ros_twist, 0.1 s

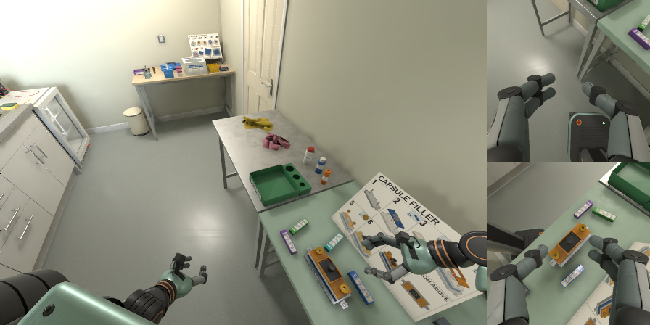R 460 -255 241, 6 62 -78, 100 -8 1, 59, tips 0 -39 146, 12 38 147, -12 37 147. L 294 249 161, 68 0 -73, 0 -100 0, 38, tips 0 28 145, 12 -28 147, -12 -27 146. Base. Camera 130 25 823, 70 24 -67, 32 -95 0

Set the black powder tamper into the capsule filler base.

right_twist: {linear: {x: 0.000, y: 0.000, z: 0.000}, angular: {x: 0.00, y: 0.00, z: 0.00}}
right_gripper: {position: 0.060}
right_thumb: {thumb_x: 0.000, thumb_y: 0.000, thumb_z: 0.000}
right_index: {index_x: 0.000, index_y: 0.000, index_z: 0.000}
right_middle: {middle_x: 0.000, middle_y: 0.000, middle_z: 0.000}
left_twist: {linear: {x: 0.000, y: 0.000, z: 0.000}, angular: {x: 0.00, y: 0.00, z: 0.00}}
left_gripper: {position: 0.038}
left_thumb: {thumb_x: 0.000, thumb_y: 0.000, thumb_z: 0.000}
left_index: {index_x: 0.000, index_y: 0.000, index_z: 0.000}
left_middle: {middle_x: 0.000, middle_y: 0.000, middle_z: 0.000}
cmd_vel: {linear: {x: 0.000, y: 0.000}, angular: {z: 0.00}}
